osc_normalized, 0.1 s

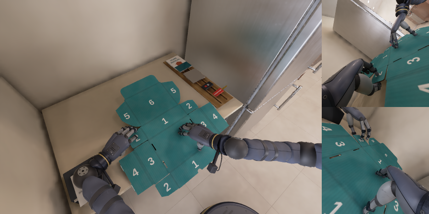R 544 -11 817, 33 -1 -94, 92 24 32, 96, tips 15 -13 123, 21 102 125, 4 107 125, -13 107 122, -28 104 102. L 684 208 850, 37 -54 -76, -8 79 -60, 31, tips 16 -33 124, 22 -65 125, 4 -91 126, -12 -92 122, -25 -88 108. Base. Camera 361 271 1474, 50 -35 -79, -59 -81 -2

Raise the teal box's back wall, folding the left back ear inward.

[0.000, 0.000, 0.000, 0.000, 0.000, 0.000, -0.82, 0.000, 0.000, 0.000, 0.000, 0.000, 0.000, 0.000, 0.000, 0.000, 0.000, 0.000, 0.000, 0.000, 0.000, 0.000, 0.000, 0.000, 0.000, 0.000, 0.000, 0.000, 0.73, 0.005, -0.042, -0.014, -0.001, 0.013, -0.004, 0.000, -0.021, -0.001, 0.002, -0.007, 0.002, -0.003, -0.012, -0.005, 0.000, 0.000, 0.000]
